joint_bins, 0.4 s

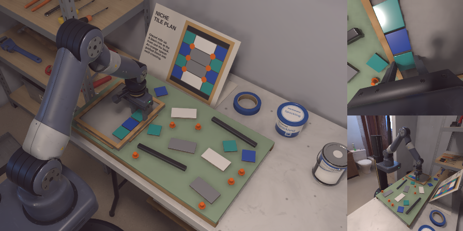R joints -6 50 87 0 43 7, 526 46 811, 0 0 -100, 2 100 0, 47. Torso joints 491. Base. Camera -158 -632 1917, 52 39 -76, 60 -80 0

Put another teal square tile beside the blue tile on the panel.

128 128 127 127 129 128 145 128 128 128 128
